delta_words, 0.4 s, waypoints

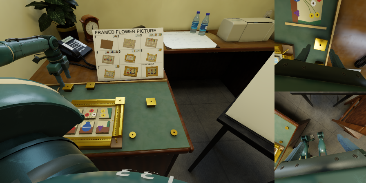R 355 227 79, 0 100 0, 80 0 -61, 110. L -392 446 568, -1 100 0, 5 0 100, 62. Base. Head 37 43. Camera 1274, 0 68 73, 100 0 0

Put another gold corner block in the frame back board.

R right 0 L left 2 down 37 away 1 tipright 1 E499500
